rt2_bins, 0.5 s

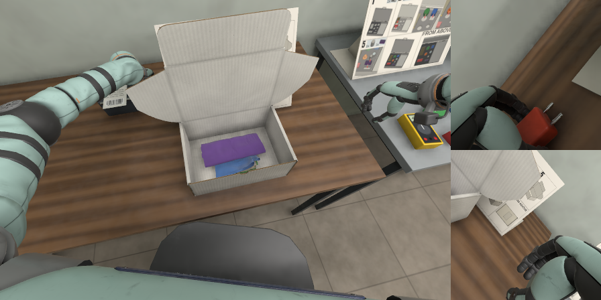R 466 -317 188, 0 0 -100, 93 38 0, 22, tips 13 22 104, 18 57 105, 4 57 105. L 671 350 15, 0 1 -100, -98 -20 0, 42, tips 13 -11 105, 18 -65 105, 4 -66 105. Base. Head 6 54. Camera 130 7 568, 47 6 -88, 10 -100 -1

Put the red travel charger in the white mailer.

0 128 128 128 128 128 128 185 128 128 128 128 128 128 128 128 128 128 128 128 128 128 128 198 128 120 127 128 134 127 128 131 127 128 128 128 128 128
